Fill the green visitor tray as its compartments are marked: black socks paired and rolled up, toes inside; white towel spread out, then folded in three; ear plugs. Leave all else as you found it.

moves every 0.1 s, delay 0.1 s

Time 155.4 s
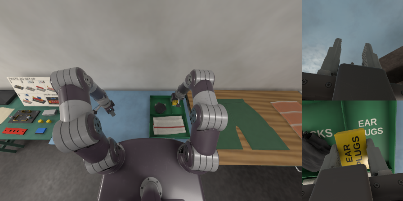C556 R559688384499596528600500503048e556573331 L426675344500600500564500423040e438557312 E500556

R513537510
R505536509
R501530504
R499524500
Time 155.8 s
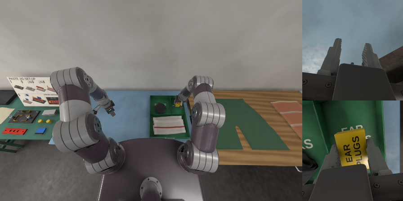C556 R567702387499596527600501500048e562587335 L425675344500600500564500423040e438557311 E500556

R499520499
R499512499
hold
hold
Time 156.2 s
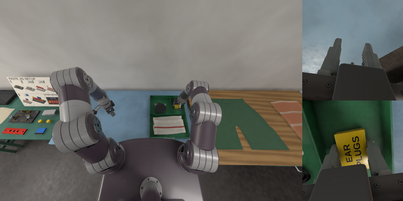C556 R567711387500596527600500500048e562595337 L426675344500600500564500423040e438557311 E500556

R500500499500500500490
R500499499500500500490
R500499500500500500521
hold
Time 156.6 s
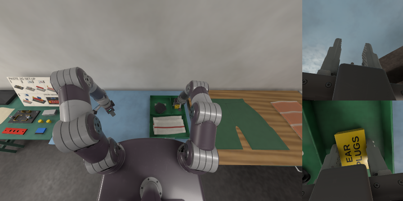C556 R567711387500596527600500499047e562595337 L426675344500600500564500423040e438557312 E500556

R500498499
hold
R500496498
R500480495
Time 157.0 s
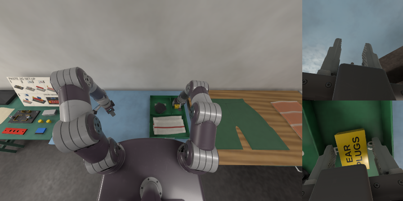C556 R567711387500596527600500500069e562595337 L426675344500600500564500423040e438557311 E500556

R500463491
R500456488
R499457485
R498460481497500500500
